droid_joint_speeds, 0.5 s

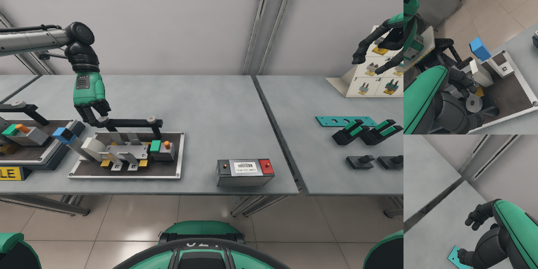R joints 143 84 -112 96 95 -76 2, 497 -439 273, -1 -1 -100, 98 18 -1, 42, tips 15 18 124, 24 76 126, 6 75 125, -10 40 66, -22 39 59. L joints 116 50 -118 78 124 -112 -148, 450 328 119, 0 -1 -100, 99 13 0, 36, tips 17 -21 124, 23 -72 126, 5 -71 125, -10 -42 58, -22 -40 53. Torso joints 241. Base. Head 0 45. Camera 136 -1 435, 61 0 -79, 0 -100 0

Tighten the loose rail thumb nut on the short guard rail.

[0.00, 0.00, 0.00, 0.00, 0.00, 0.01, 0.00, 0.56, 0.000, 0.000, 0.000, 0.000, 0.000, 0.000, 0.000, 0.000, 0.000, 0.000, 0.000, 0.000, 0.000, 0.000, 0.000, 0.11, 0.55, -0.02, 0.27, 0.37, 0.78, 1.53, 0.62, -0.001, -0.002, -0.001, 0.000, 0.000, 0.000, 0.002, 0.000, 0.002, 0.000, 0.001, 0.009, 0.003, 0.002, 0.009, 0.002, 0.000, 0.000, 0.000, 0.00, 0.00]
